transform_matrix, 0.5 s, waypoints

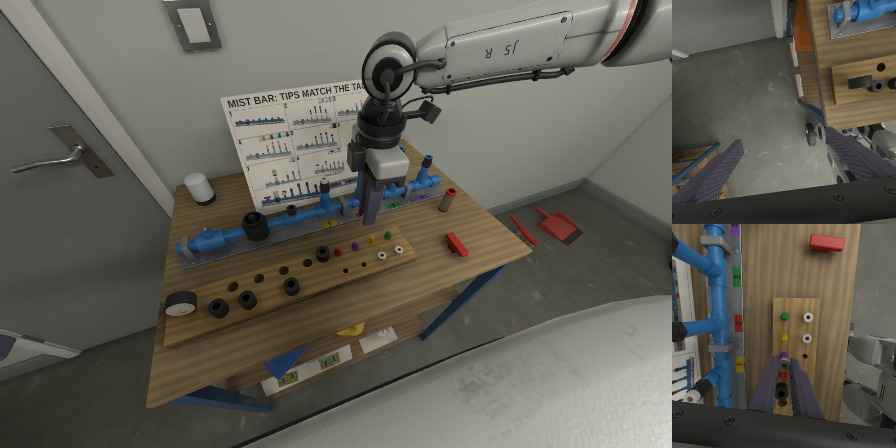R 430 -187 128, 0 1 -100, -100 8 0, 18. L 320 385 190, 0 0 -100, 0 -100 0, 128. Base. Head -18 49. Camera 144 -25 466, 63 -21 -75, -31 -95 0
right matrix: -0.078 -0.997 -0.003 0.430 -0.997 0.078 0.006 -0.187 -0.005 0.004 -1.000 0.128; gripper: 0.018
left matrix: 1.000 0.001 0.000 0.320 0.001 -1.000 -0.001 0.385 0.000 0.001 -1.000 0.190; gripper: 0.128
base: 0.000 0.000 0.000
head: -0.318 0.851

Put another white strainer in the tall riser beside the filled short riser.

right matrix: -0.077 -0.997 -0.001 0.517 -0.997 0.077 0.001 -0.216 -0.001 0.001 -1.000 0.209; gripper: 0.000
left matrix: 1.000 0.001 0.000 0.320 0.001 -1.000 -0.001 0.385 0.000 0.001 -1.000 0.189
